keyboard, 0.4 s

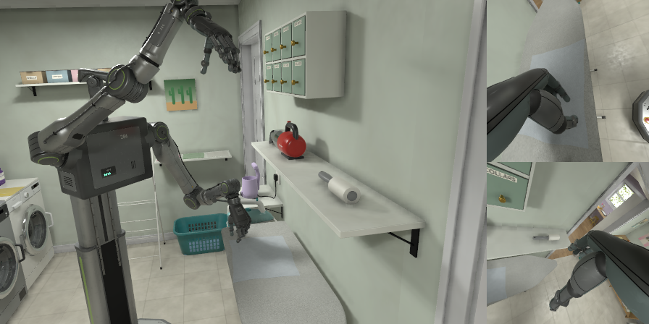R -74 -23 1076, 0 100 0, 81 0 -58, 114, tips 18 -13 147, 25 124 148, 5 125 149, -15 125 145, -33 123 122. L -76 760 1448, -17 96 22, -54 -28 79, 21, tips 18 -29 148, 18 -83 149, 7 -52 88, -12 -48 79, -26 -47 71. Camera 1710, -1 26 97, 100 5 0

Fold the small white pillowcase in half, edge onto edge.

L> a1 f4 s9 i1 q1
